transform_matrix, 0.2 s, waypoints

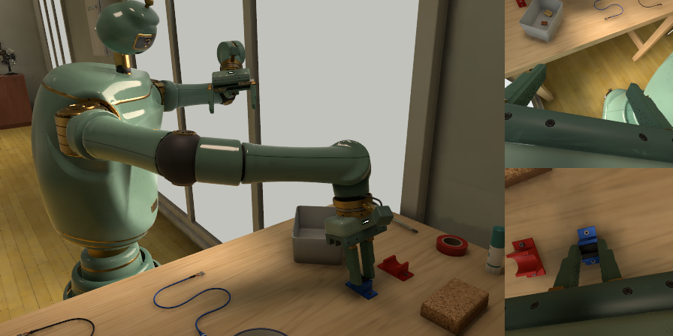R 676 -422 34, 13 -18 -98, -81 -59 0, 24. L 404 60 272, 5 -75 -65, -100 0 -7, 110. Camera 515 -1054 468, -5 94 -33, 100 4 -4
right matrix: 0.576 -0.807 0.130 0.676 -0.788 -0.590 -0.177 -0.422 0.220 -0.001 -0.976 0.034; gripper: 0.024
left matrix: -0.054 -0.997 0.052 0.404 -0.656 -0.004 -0.755 0.060 0.753 -0.075 -0.654 0.272; gripper: 0.110

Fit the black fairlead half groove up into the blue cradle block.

right matrix: 0.576 -0.807 0.129 0.677 -0.788 -0.591 -0.175 -0.422 0.218 -0.001 -0.976 0.033; gripper: 0.039
left matrix: -0.053 -0.997 0.052 0.405 -0.656 -0.004 -0.755 0.060 0.753 -0.074 -0.654 0.272
